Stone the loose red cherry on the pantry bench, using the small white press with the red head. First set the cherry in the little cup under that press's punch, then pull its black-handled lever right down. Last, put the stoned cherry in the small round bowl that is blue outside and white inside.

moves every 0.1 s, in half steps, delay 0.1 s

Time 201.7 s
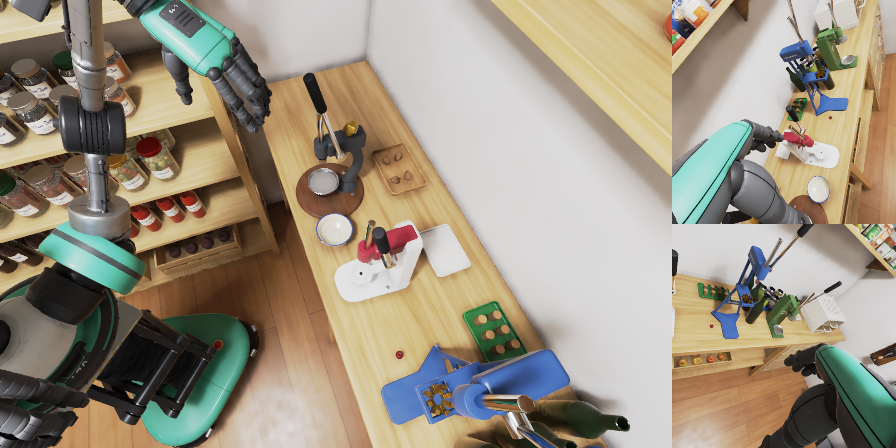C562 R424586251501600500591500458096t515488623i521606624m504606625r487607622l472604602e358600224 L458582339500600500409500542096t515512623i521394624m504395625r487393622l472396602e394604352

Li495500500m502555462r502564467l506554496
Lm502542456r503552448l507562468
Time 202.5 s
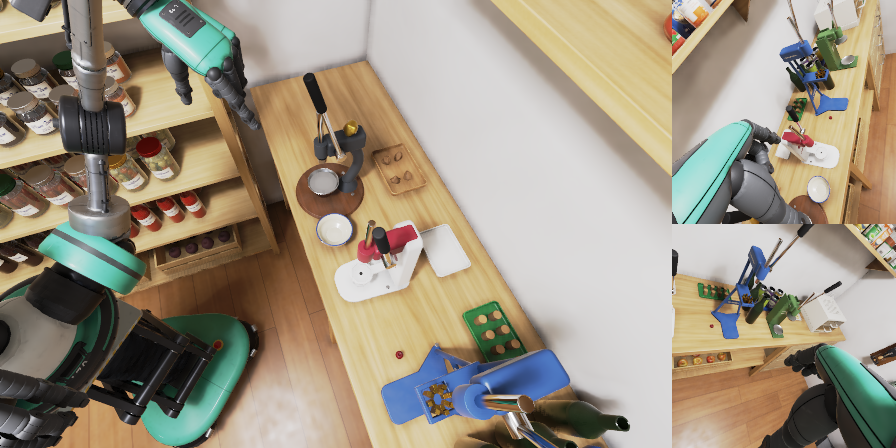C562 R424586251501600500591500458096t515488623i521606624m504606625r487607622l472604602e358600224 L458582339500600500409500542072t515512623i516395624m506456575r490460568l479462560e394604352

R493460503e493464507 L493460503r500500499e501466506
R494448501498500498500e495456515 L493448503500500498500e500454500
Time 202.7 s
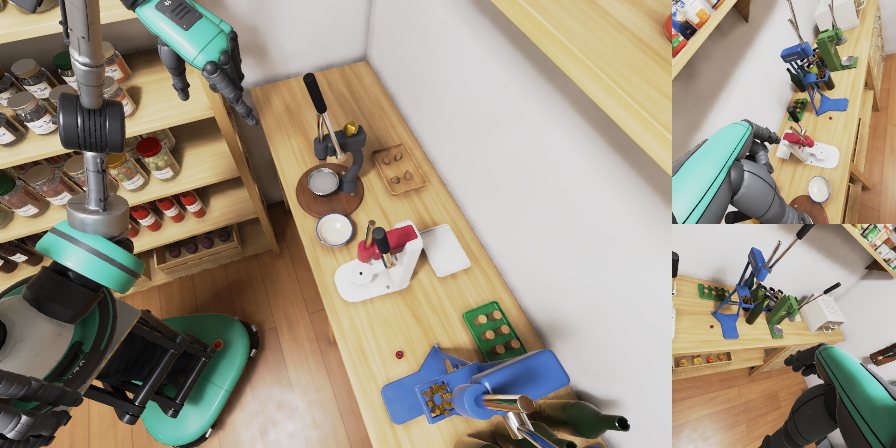C562 R423583251501600500591500458096t515488623i521606624m504606625r487607622l472604602e357599225 L458579339500600500409500542072t515512623i516395624m506456574r490460567l479461559e394603352

R498442502e498462540 L498442500e505448485
R502448498500500500500e499466538 L502448498500500500500e505450487
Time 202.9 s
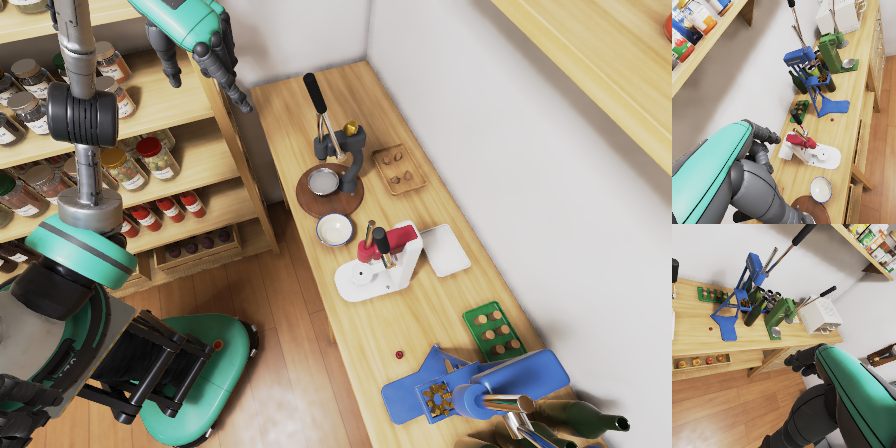C562 R422575252502600500591498458096t515488623i521606624m504606625r487607622l472604602e356592229 L457572340501600500409501542072t515512623i516395624m506456574r490460567l479461559e395595350

R506456499e498462522 L507456497e503454496
R509466496e497452481 L507468497e497462516
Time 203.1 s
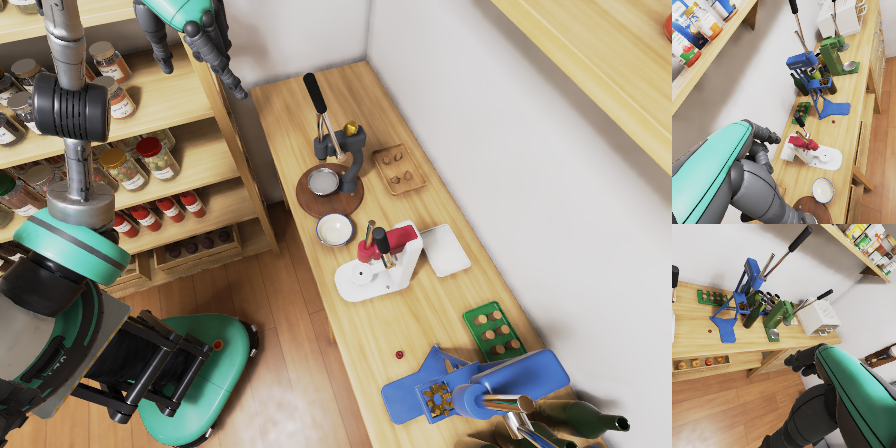C562 R423571252501600500591499458096t515488623i521606624m504606625r487607622l472604602e356589232 L457567339501600499409501542072t515512623i516395624m506456574r490460567l479461559e395590350

R507482497e499462465 L507482495e498478522
Re501482474 L504494499500500500500e501492515
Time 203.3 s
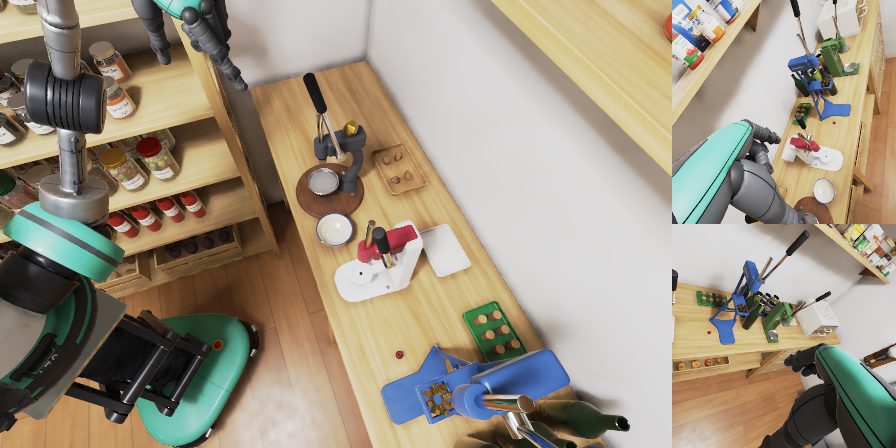C562 R423569251501600500591499458096t515488623i521606624m504606625r487607622l472604602e356586231 L458565339500600500409501542072t515512623i516394624m506456574r490460567l479461559e395588351

R500502498 Le504500503
hold
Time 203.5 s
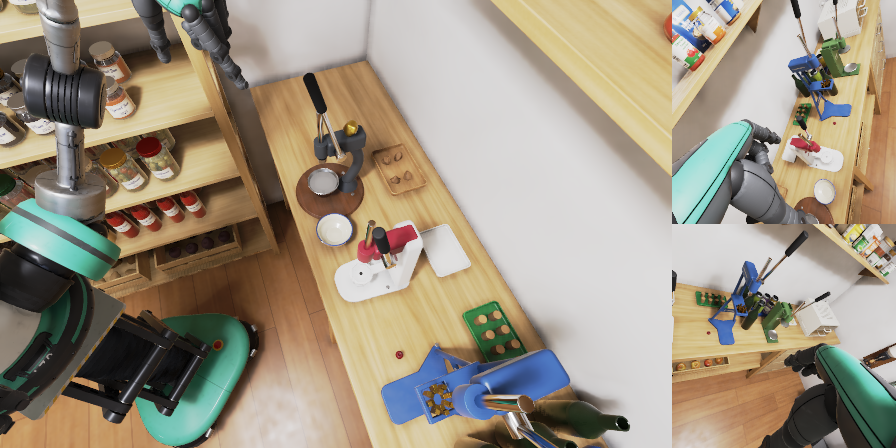C562 R423569251501600500591499458096t515488623i521606624m504606625r487607622l472604602e356584227 L458565339500600500409500542072t515512623i516394624m506456574r490460567l479461559e395588353

L500500500
hold
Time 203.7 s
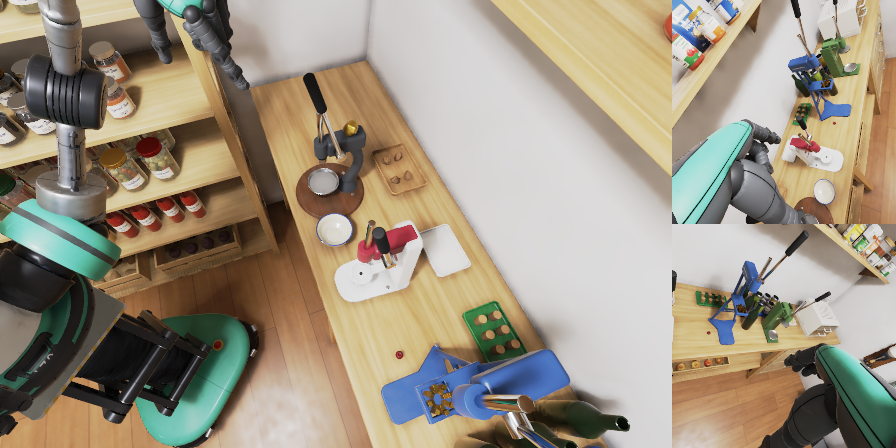C562 R424569251501600500591499458096t515488623i521606624m504606625r487607622l472604602e356584227 L459565339500600500409500542072t515512623i516394624m506456574r490460567l479461559e395588353

L500510500498496500500t500494501i500505501
R498498500 L505530497493492497500t500489501i500511501
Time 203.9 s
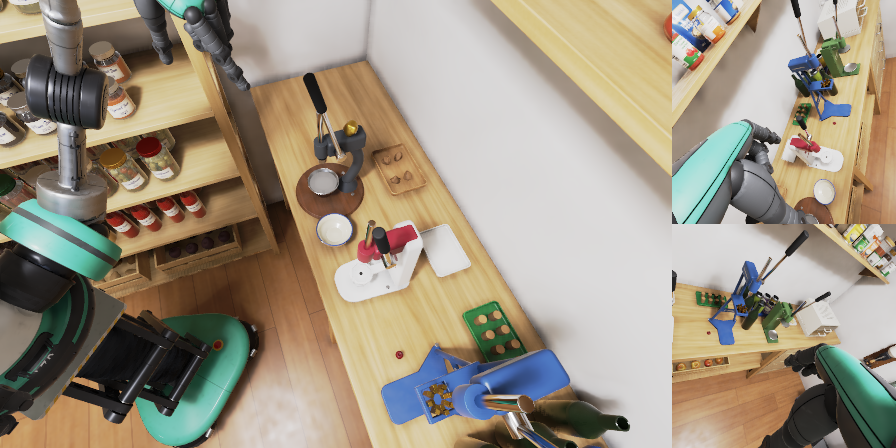C562 R424569251501600500591499458096t515488623i521606624m504606625r487607622l472604602e356584227 L459566339500600499409501541070t515511623i516396624m506456574r490460567l479461559e395588354

L511558494487484493500t500489501i500511501
L516584493481478492500t500487500i500512500
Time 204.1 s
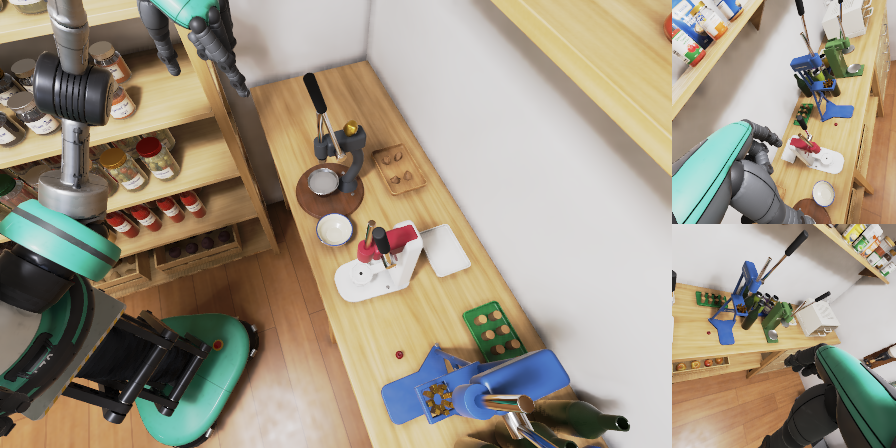C562 R424569251501600500591499458096t515488623i521606624m504606625r487607622l472604602e356584227 L459569338502600497408503538060t515504624i516403625m506456574r490460567l479461559e394590358

L518600489479472492500t500487500i500513500
L521604486479472492500t500487500i500513500
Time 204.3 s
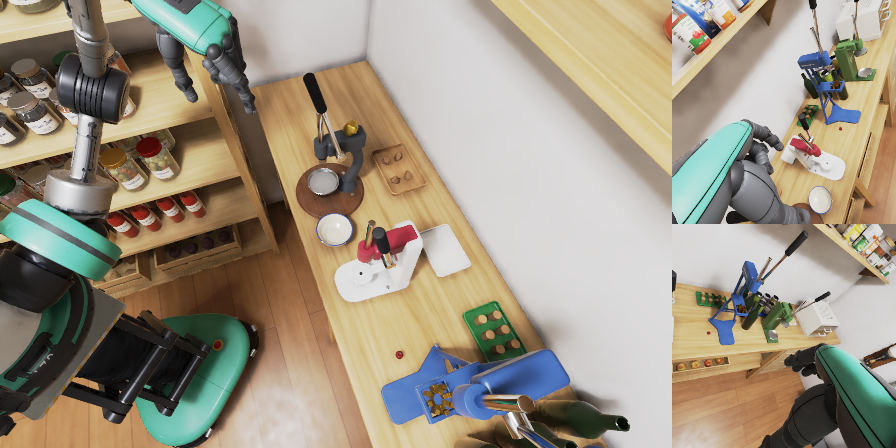C562 R424569251501600500591499458096t515488623i521606624m504606625r487607622l472604602e356584227 L461579337505599490405508530049t515497624i516410625m506456574r490460567l479461559e393598368

L519602483481472494500t500487500i500513500
L519602483480472496500t500494500i500505500
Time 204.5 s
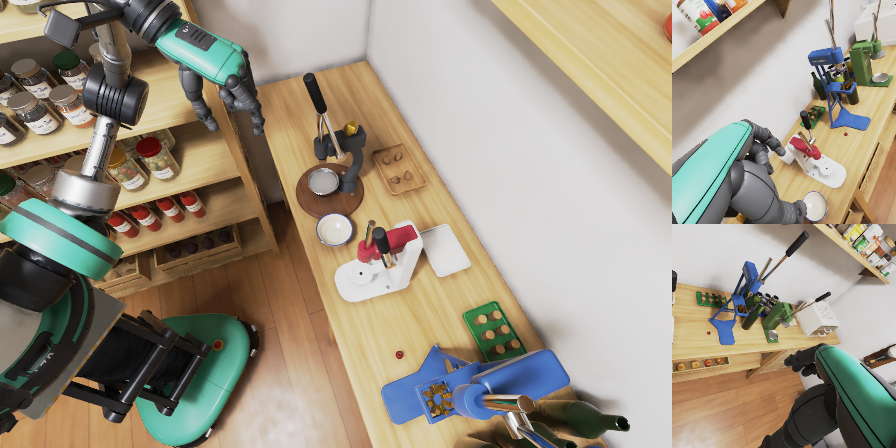C562 R424569251501600500591499458096t515488623i521606624m504606625r487607622l472604602e356584227 L464590336510598484403513519037t515489624i516418625m506456574r490460567l479461559e393609377

L519602483482472499500t501483498i501516498m500500498r500500497l500499498
L519602483484472501500t500499500i500503500m501500500r500500499l500499500
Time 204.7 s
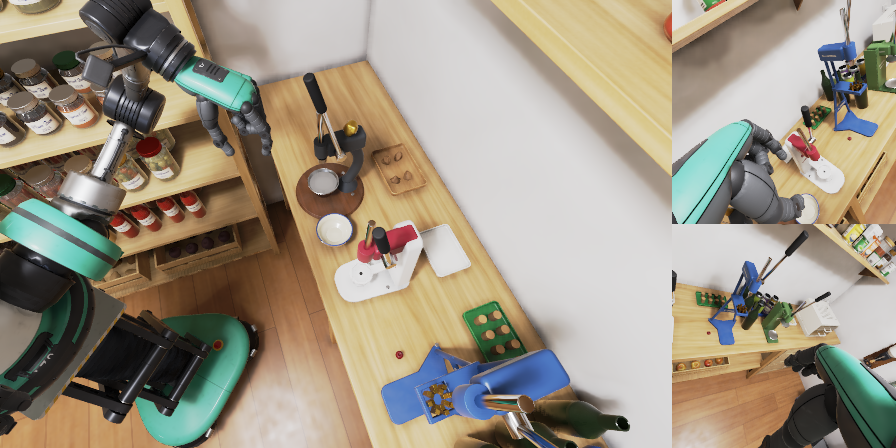C562 R424569251501600500591499458096t515488623i521606624m504606625r487607622l472604602e356584227 L466600334513597478401515508030t515484624i516423625m506456574r490460567l479461559e395620382

L521602486483470505500t499499500i499501500m500500501l500500501
L521602486482470507500
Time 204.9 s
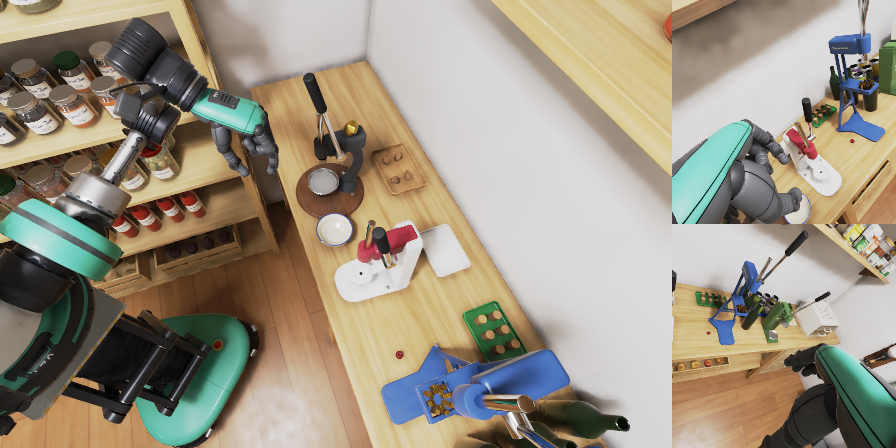C562 R424569251501600500591499458096t515488623i521606624m504606625r487607622l472604602e356584227 L468611332515595474401515497021t516479624i516429625m506456573r490460565l479460558e398631384

L523602486484470507500t500501500
L523602484484470507500
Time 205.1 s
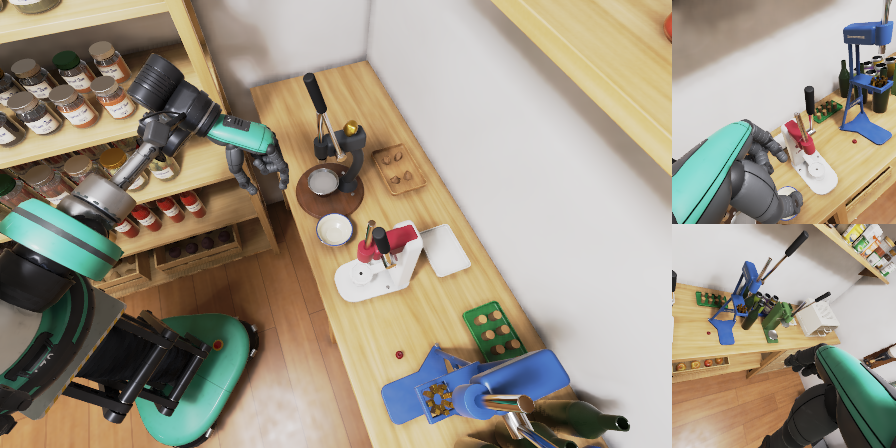C562 R424569251501600500591499458096t515488623i521606624m504606625r487607622l472604602e356584227 L471621330516594469402512485025t515481624i515426625m506456574r490460566l479461560e401641384

L525602484483470505500e511588486
L525602484484470501500e498590487
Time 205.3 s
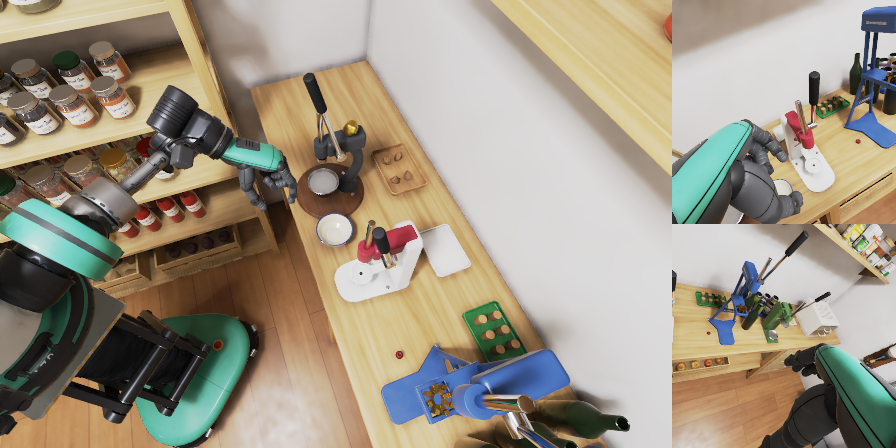C562 R424569251501600500591499458096t515488623i521606624m504606625r487607622l472604602e356584227 L473632328517592465404508474025t515481624i515426625m506456575r490460566l479461560e404651383

L527602487484470499500
L527600487482470497500
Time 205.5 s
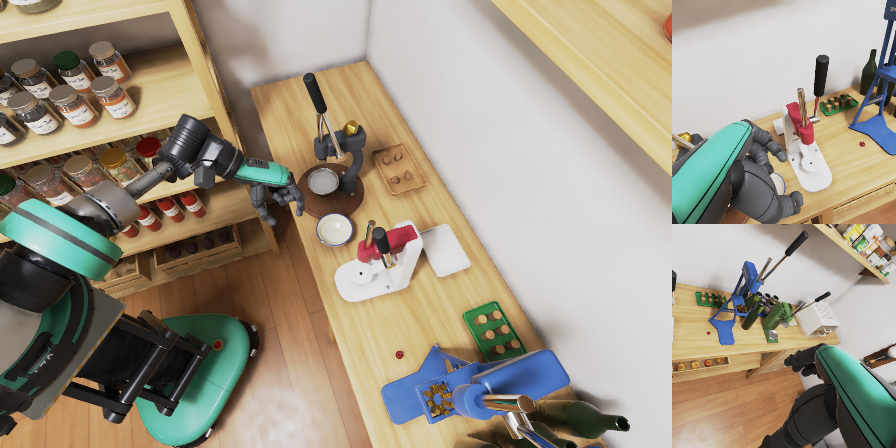C562 R424569251501600500591499458096t515488623i521606624m504606625r487607622l472604602e356584227 L476643327521590462407507463025t515481624i515426625m506456575r490460566l479461560e404660381

L525590486484472499500
L520576490488478500500
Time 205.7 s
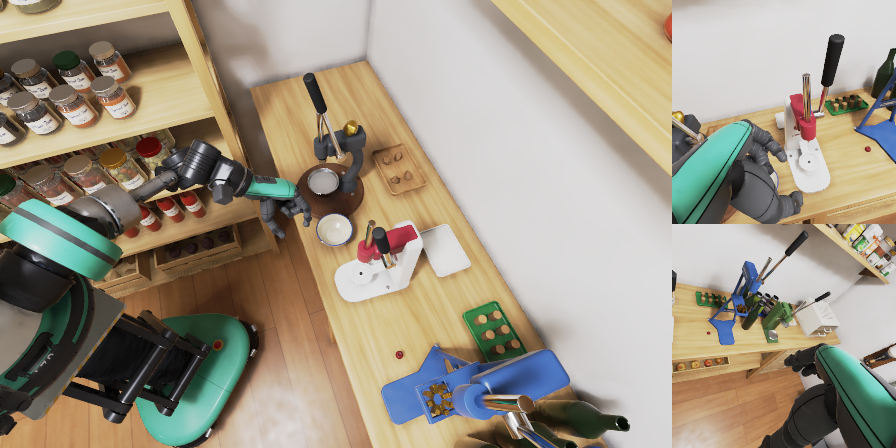C562 R424569251501600500591499458096t515488623i521606624m504606625r487607622l472604602e356584227 L479653325527587458412505453025t515481624i515426625m506456575r490460566l479461560e403670379

L516556493491484502500
L511540496493488503500
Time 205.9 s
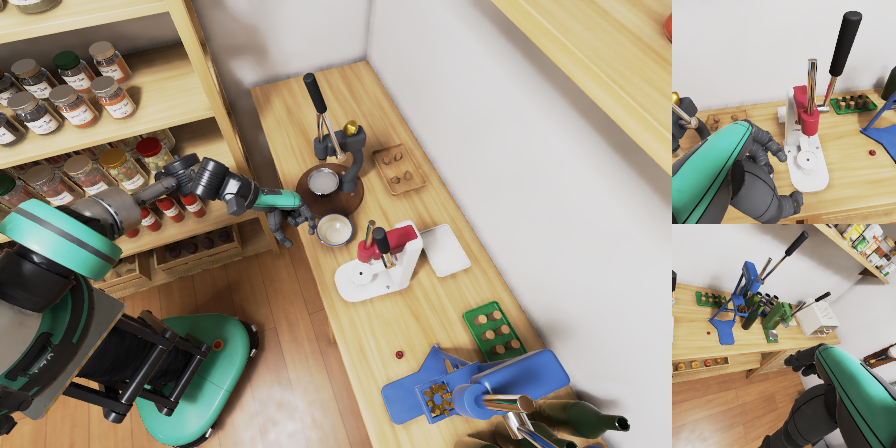C562 R424569251501600500591499458096t515488623i521606624m504606625r487607622l472604602e356584227 L482661324530585457416502446025t515481624i515426625m506456575r490460566l479461560e400677377

L507524497497492504500
L502510498500496502500
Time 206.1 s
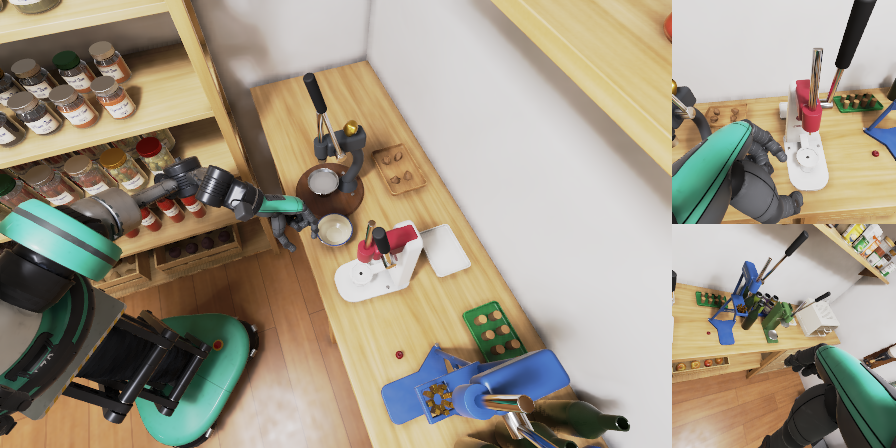C562 R424569251501600500591499458096t515488623i521606624m504606625r487607622l472604602e356584227 L483664324530585456418500443025t515481624i515426625m506456575r490460566l479461560e400678377

hold
hold
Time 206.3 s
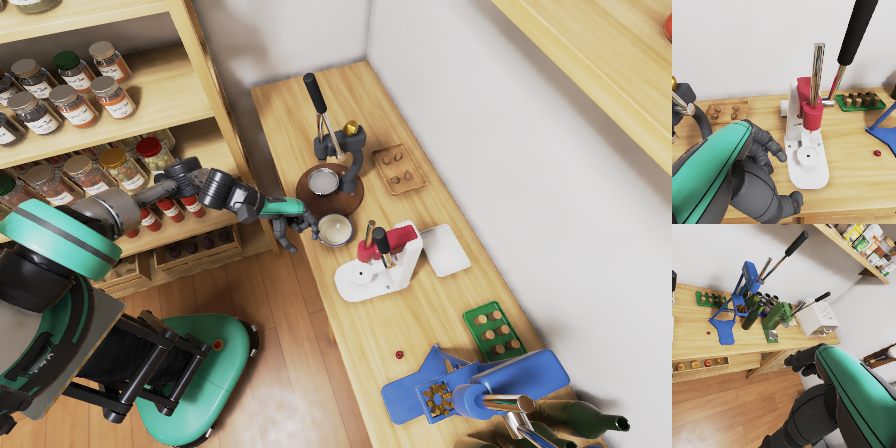C562 R424569251501600500591499458096t515488623i521606624m504606625r487607622l472604602e356584227 L483664324530585457418500443025t515481624i515426625m506456575r490460566l479461560e400678377

hold
L502500498
L511510486
L520520469
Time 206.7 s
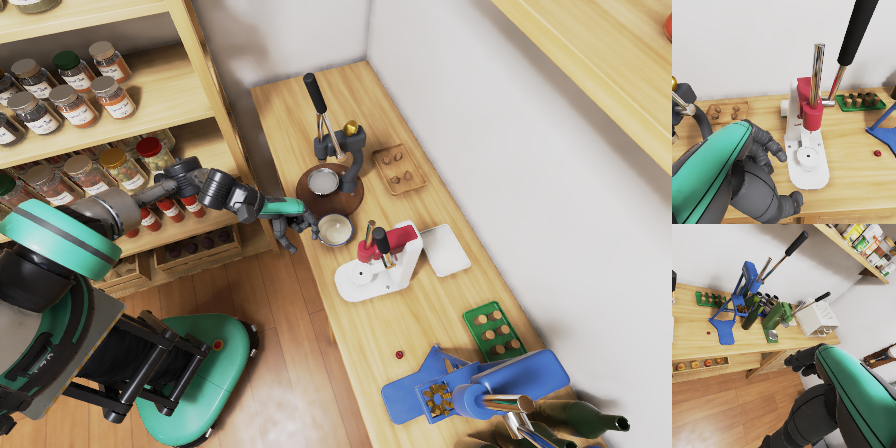C562 R424569251501600500591499458096t515488623i521606624m504606625r487607622l472604602e356584227 L483664324530585457418500443025t515481624i515426625m506456575r490460566l479461560e400677377

L533534447498500500500
L542544431
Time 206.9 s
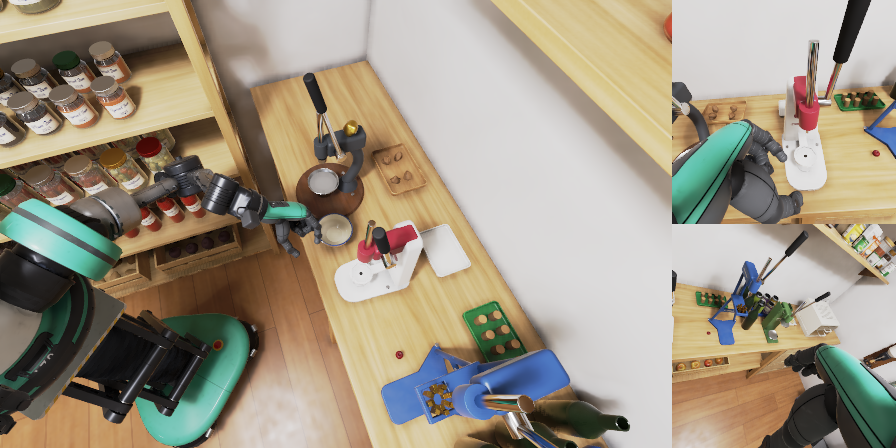C562 R424569251501600500591499458096t515488623i521606624m504606625r487607622l472604602e356584227 L486667320530585457418500443025t515481624i515426625m506456575r490460566l479461560e403674377

L549552426
L552552431
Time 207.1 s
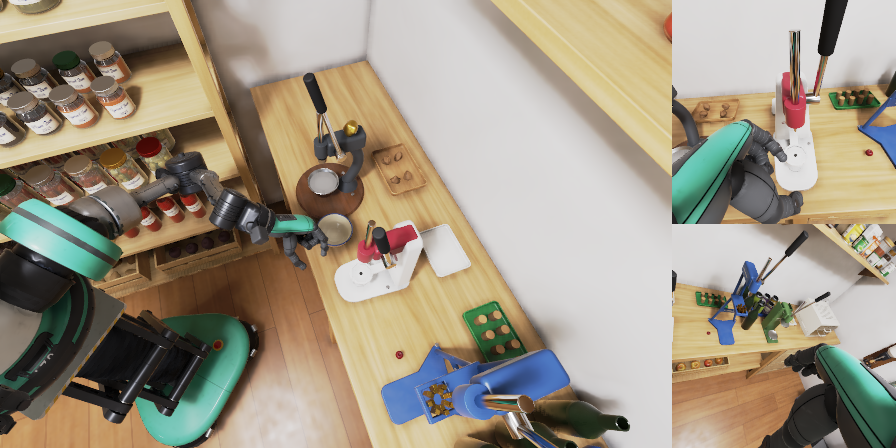C562 R424569251501600500591499458096t515488623i521606624m504606625r487607622l472604602e356584227 L489671314530585456418499443025t515481624i515426625m506456575r490460566l479461560e405672377

L556552433498500500500
L558554432
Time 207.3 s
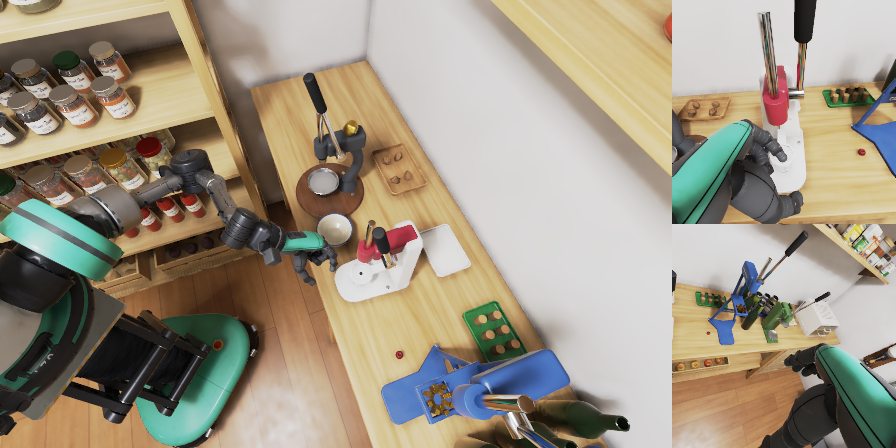C562 R424569251501600500591499458096t515488623i521606624m504606625r487607622l472604602e356584227 L494677307530585457418499443025t515481624i515426625m506456575r490460566l479461560e409669375

L562554432
L563554435
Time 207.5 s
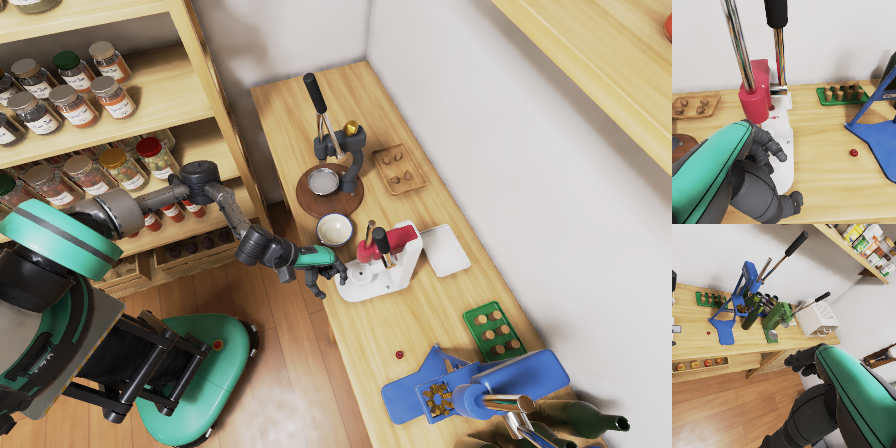C562 R424569251501600500591499458096t515488623i521606624m504606625r487607622l472604602e356584227 L502684298529585456418499443025t515481624i515426625m506456575r490460566l479461560e417677364

L567554439
L568554442500500498500
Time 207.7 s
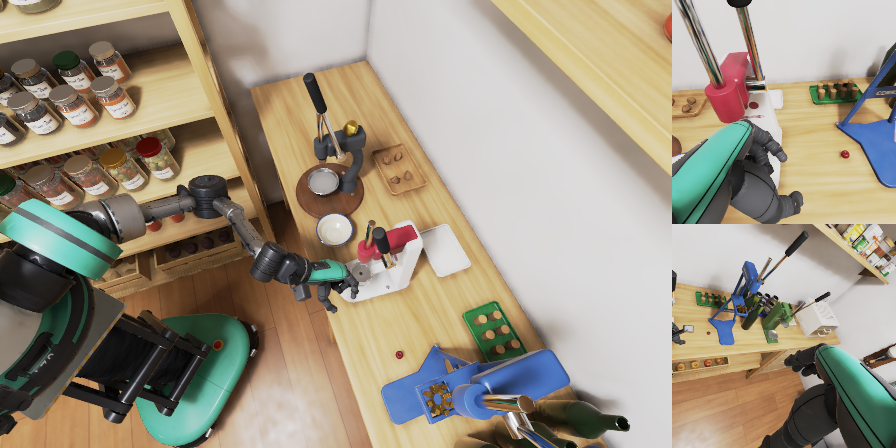C562 R424569251501600500591499458096t515488623i521606624m504606625r487607622l472604602e356584227 L507688294529585456418499443025t515481624i515426625m506456575r490460566l479461560e419679360

L568554442
L570554444
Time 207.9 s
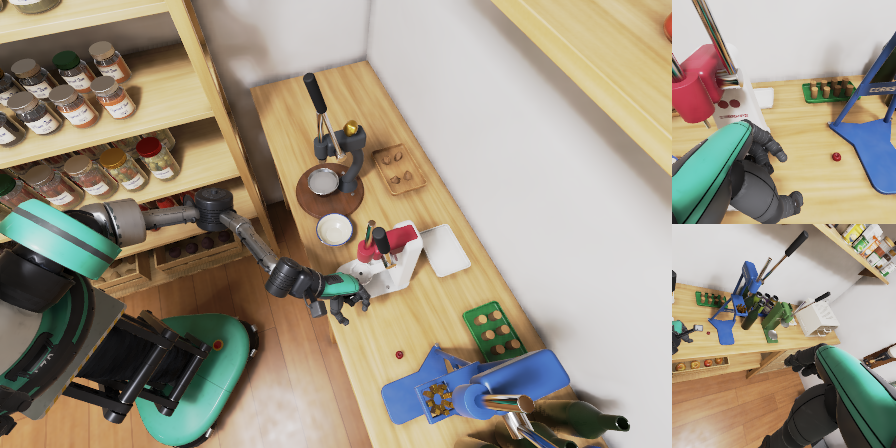C562 R424569251501600500591499458096t515488623i521606624m504606625r487607622l472604602e356584227 L514693288529585456418499443025t515481624i515426625m506456575r490460566l479461560e422682352

L572554444
L571550448500498498500
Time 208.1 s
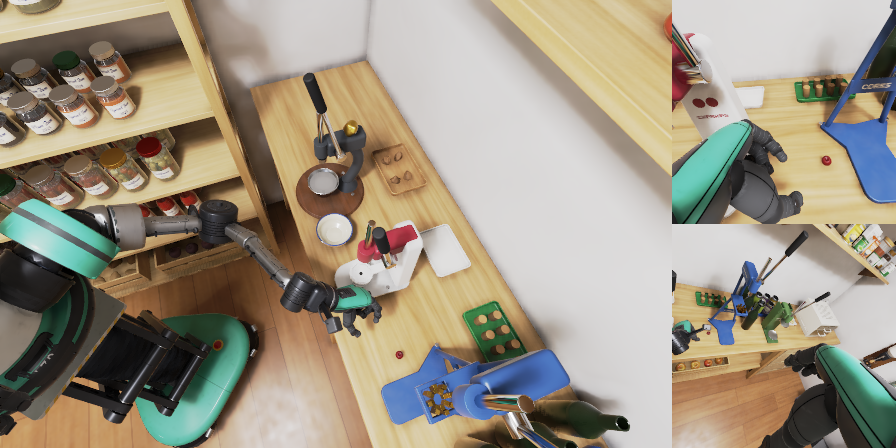C562 R424569251501600500591499458096t515488623i521606624m504606625r487607622l472604602e356584227 L521699282529585456418499443025t515481624i515426625m506456575r490460566l479461560e425683344

L560544454
L548534464
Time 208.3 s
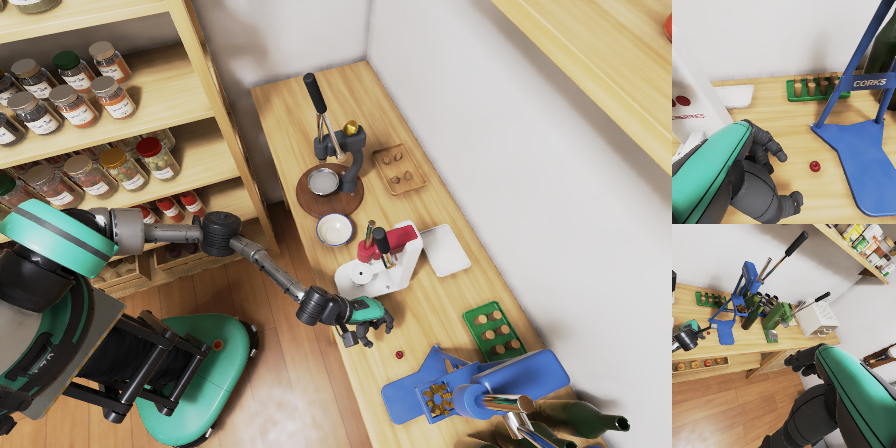C562 R424569251501600500591499458096t515488623i521606624m504606625r487607622l472604602e356584227 L530706276529585457418499443025t515481624i515426625m506456575r490460566l479461560e429683332

L535526474
L524518480
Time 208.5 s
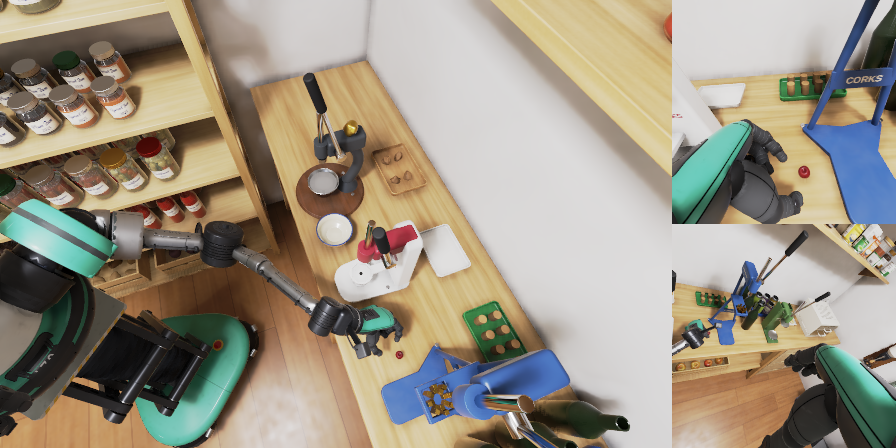C562 R424569251501600500591499458096t515488623i521606624m504606625r487607622l472604602e356584227 L534708273529585457418499443025t515481624i515426625m506456575r490460566l479461560e430682329

L512510488
hold
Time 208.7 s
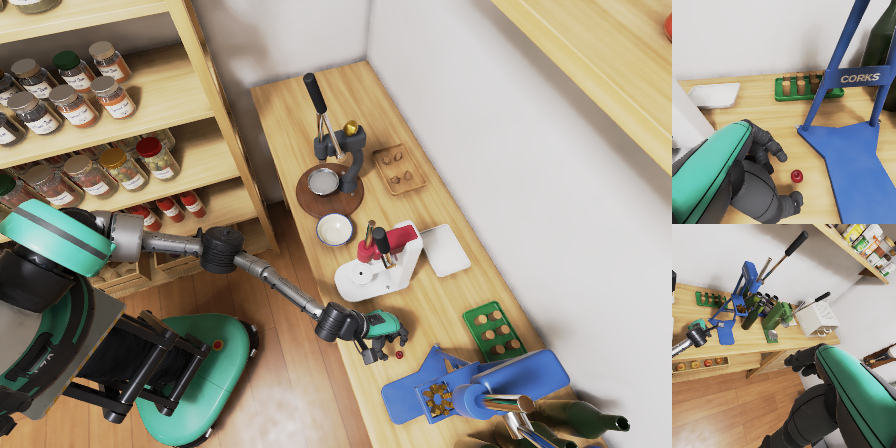C562 R424569251501600500591499458096t515488623i521606624m504606625r487607622l472604602e356584227 L536711271530585457418499443025t515481624i515426625m506456575r490460566l479461560e431682325

hold
hold
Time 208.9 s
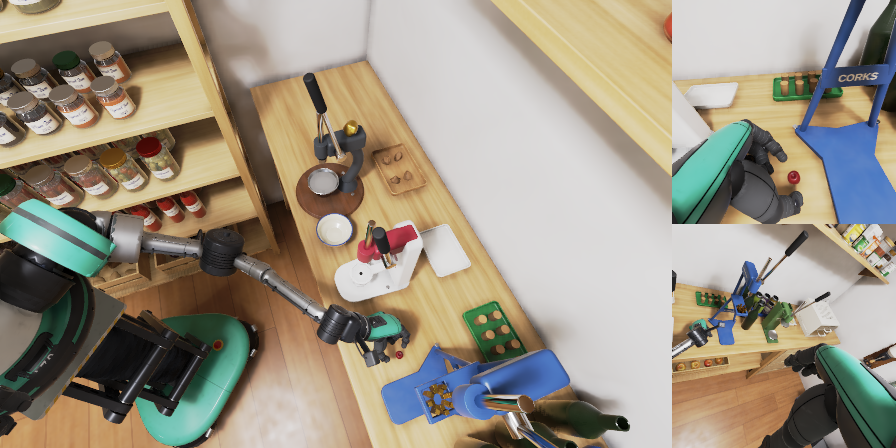C562 R424569251501600500591499458096t515488623i521606624m504606625r487607622l472604602e356584227 L537711270530585457418500443025t515481624i515426625m506456575r490460566l479461560e431681324

L508512500t500498500i500502500
L516528499t500496500
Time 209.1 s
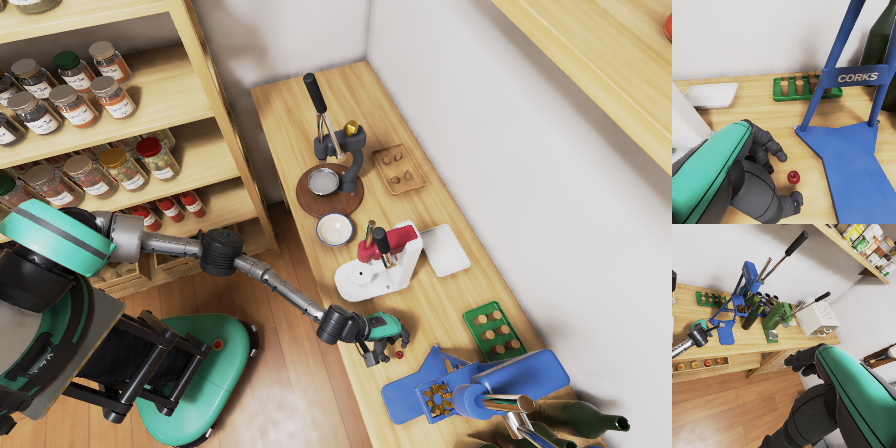C562 R424569251501600500591499458096t515488623i521606624m504606625r487607622l472604602e356584227 L537711271530585457418500443025t515481624i515426625m506456575r490460566l479461560e431681324

L521542498t501485497i502514497m500500498r500499498l500500498
L519546497t500497500i500502500m500500499r500499500l501500500
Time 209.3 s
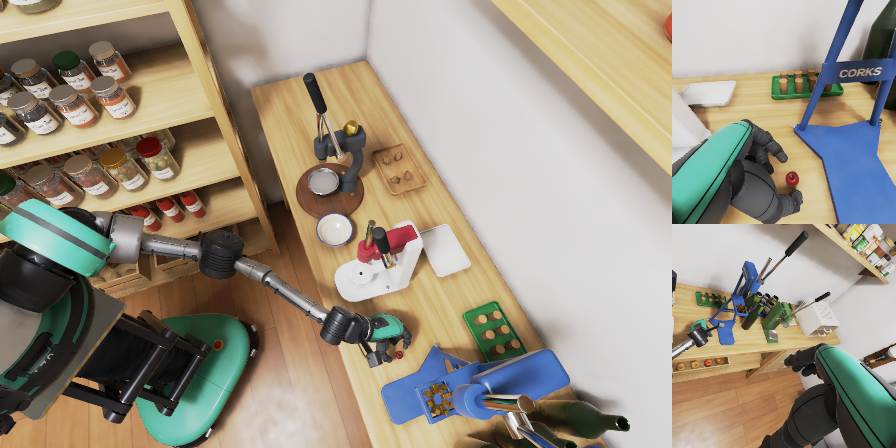C562 R424569251501600500591499458096t515488623i521606624m504606625r487607622l472604602e356584227 L539715270530585457418500443021t515478624i515428625m506456574r490460566l479461560e431681322

L513538498t501489498i501511498m500500499r500499499l500500499
L504528499t499505502i498495502m500500501r500500501l500500501
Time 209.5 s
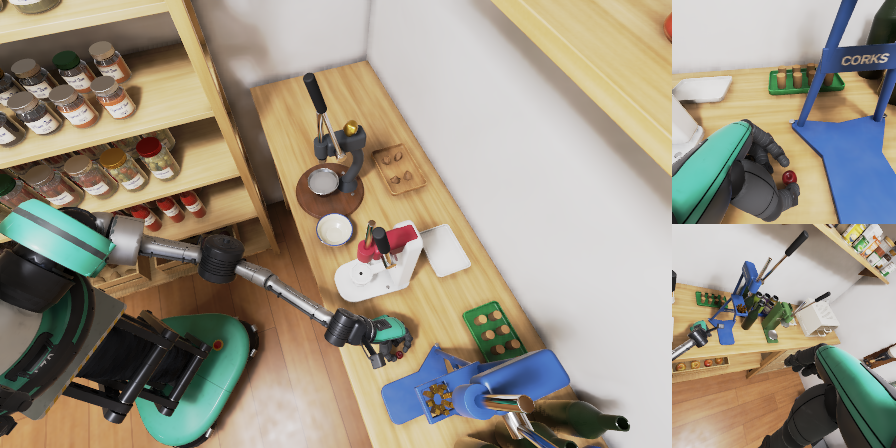C562 R424569251501600500591499458096t515488623i521606624m504606625r487607622l472604602e356584227 L541720270530585457418499443013t516472623i516433624m506456573r490460565l479461559e431681320

L500520500i499496501r500500501
L498516502
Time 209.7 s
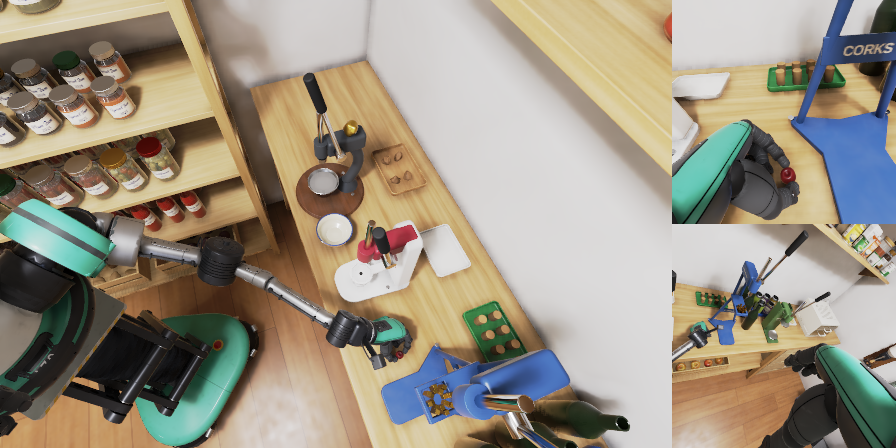C562 R424569251501600500591499458096t515488623i521606624m504606625r487607622l472604602e356584227 L541722270530585457418500443011t516472624i516434625m506457574r490460565l478461559e431681318

L498512502t499505501
Li499497501
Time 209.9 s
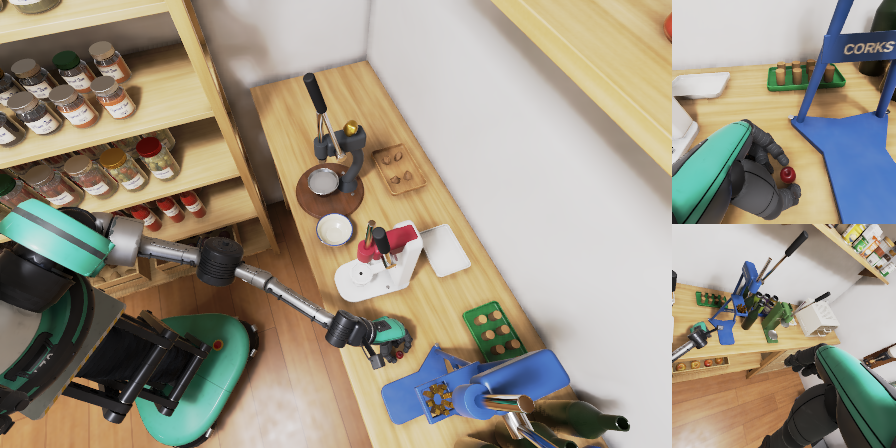C562 R423568251501600500591499458096t515488623i521606624m504606625r487607622l472604602e356584227 L541722270531585456418500443014t516473624i516432625m506456574r490460566l478461560e431681318

Lt498506501i499497501
Lt498507501i499496501
Lt498499500i499500500
L498506502t498496500i499504500e500498508
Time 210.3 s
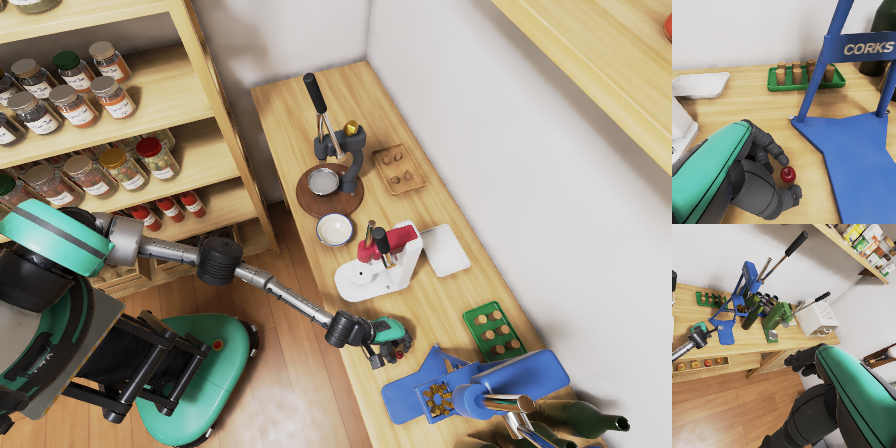C562 R423568251501600500591499458096t515488623i521606624m504606625r487607622l472604602e356584227 L541722270531585456418500443016t517475625i516432625m506456574r490460566l478461560e431681318

L495502503t498495500e500498510
L497502504t499495500i500505500e500500508
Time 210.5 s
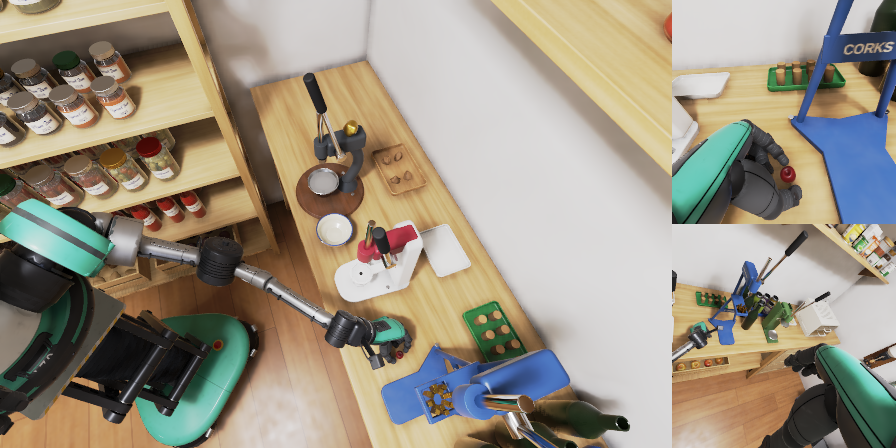C562 R423568251501600500591499458096t515488623i521606624m504606625r487607622l472604602e356584227 L541722270531585456418500443015t516474625i515431625m506456574r490460566l478461560e431681319

Lt499495500i500506500e500500502
Lt499495500
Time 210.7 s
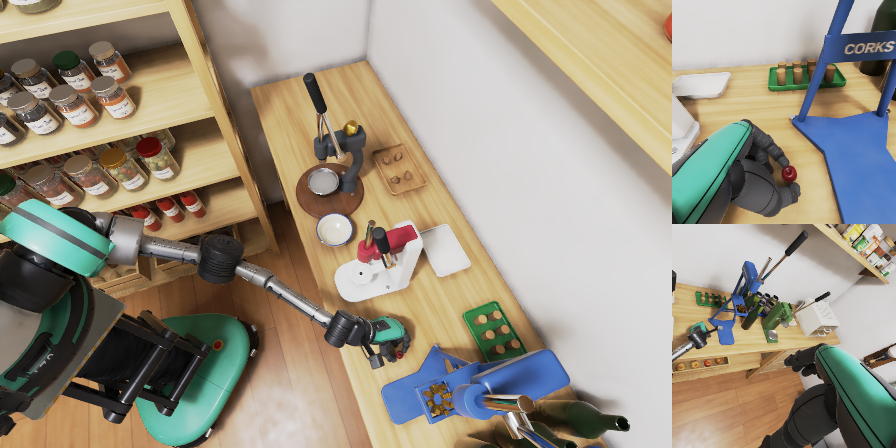C562 R424569251501600500591499458096t515488623i521606624m504606625r487607622l472604602e356584227 L541722270530585457418500443010t516471625i515435626m506456574r490460566l478461560e431681320

Lt499495500i501506500
Lt500497499i501504499
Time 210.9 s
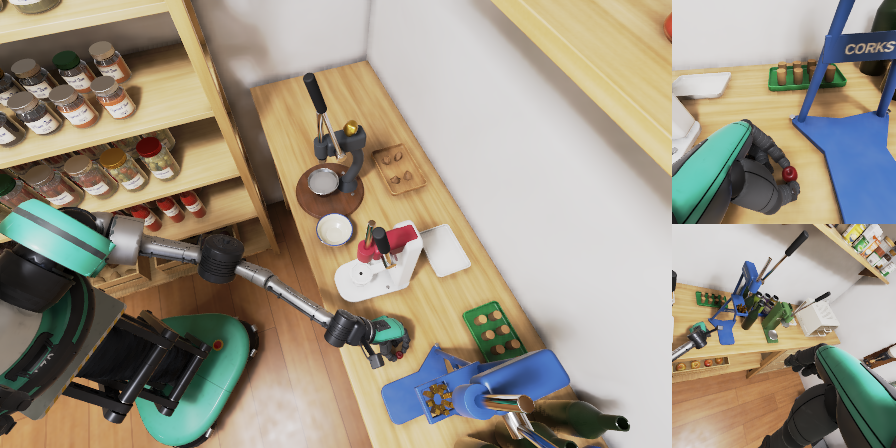C562 R424569251501600500591499458096t515488623i521606624m504606625r487607622l472604602e356584227 L541722270530585457418500443007t516469625i515437626m506456574r490460566l478461560e431681320

Lt500493497i501508497m500500498r500500499l501500499
Lt500489496i501512496m500500497r500500497l501500497
